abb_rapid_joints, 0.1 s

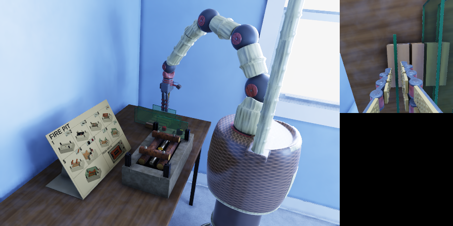R joints 27 35 33 73 0 38 -28, 610 -287 110, 0 0 -100, -3 100 0, 17. Torso joints 284. Base. Camera -61 1087 793, 38 -82 -43, -89 -45 8
MoveAbsJ [26.5,34.7,33.5,73.3,0.4,38.0,-28.5], vmax, fine, tool0;
g_MoveTo 17.0;
Set_torso [284.4];
Set_base [0.0,0.0,0.0];

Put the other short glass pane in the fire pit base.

MoveAbsJ [26.5,34.9,33.7,73.3,0.4,37.5,-28.5], vmax, fine, tool0;
